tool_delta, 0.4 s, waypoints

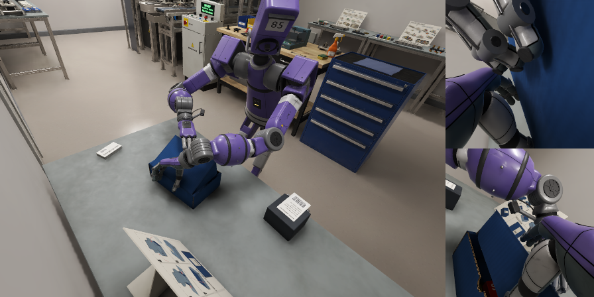R -71 613 694, 9 90 -42, 20 -43 -88, 96, tips 16 -9 123, 21 106 124, 4 106 126, -13 107 122. L -153 668 578, -28 90 -34, 80 2 -60, 68, tips 15 -5 124, 21 -88 125, 4 -88 125, -12 -88 122. Base. Camera 739, 6 63 77, 100 -10 0

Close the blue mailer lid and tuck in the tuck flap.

R513492518526506485500t499502501i500496501m500498500r500494500 L500500500500500500501t500500500i501499500m500500500r500500500
